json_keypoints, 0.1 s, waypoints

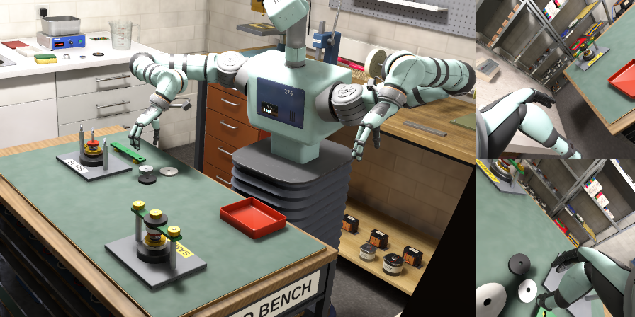R 474 -209 105, 2 -1 -100, 99 -13 2, 51, tips 13 7 105, 20 71 106, 5 71 105. L 397 460 281, 0 0 -100, -100 0 0, 81, tips 13 10 103, 18 -89 104, 3 -90 105. Camera 1547 996 767, -72 -57 -40, -64 76 7
{"right": {"points": [472.2, -208.5, 224.6, 439.2, -204.6, 104.0, 509.3, -214.0, 105.2], "thumb": [12.8, 7.4, 104.6], "index": [20.3, 70.7, 105.6], "middle": [5.1, 70.8, 105.3]}, "left": {"points": [397.1, 459.6, 401.4, 346.7, 459.8, 281.5, 447.3, 459.8, 281.4], "thumb": [12.7, 10.3, 103.3], "index": [17.8, -89.1, 104.2], "middle": [3.5, -89.6, 105.2]}}

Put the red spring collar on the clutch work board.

{"right": {"points": [478.7, -215.9, 251.7, 446.3, -212.1, 131.8, 510.6, -220.8, 131.7], "thumb": [12.7, 10.6, 104.6], "index": [19.8, 69.7, 105.6], "middle": [5.1, 69.4, 105.3]}, "left": {"points": [397.6, 459.0, 401.4, 347.3, 459.3, 281.5, 447.9, 459.3, 281.4]}}
